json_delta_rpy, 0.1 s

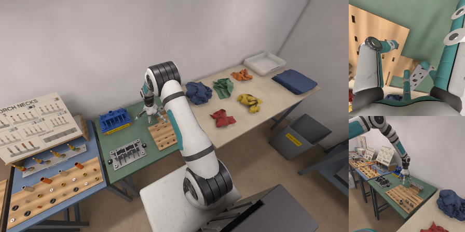R 653 -14 893, 0 1 -100, 84 -55 -1, 76, tips 0 -46 147, 113 -36 129, 27 37 146, -27 37 146, -112 -36 130. Base. Camera 10 151 1733, 54 -30 -79, -48 -88 0

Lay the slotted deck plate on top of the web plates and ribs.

{"arm": {"position": {"x": 10.1, "y": -13.0, "z": -0.2}, "rotation": {"roll": 0.0, "pitch": 0.1, "yaw": 3.9}}}
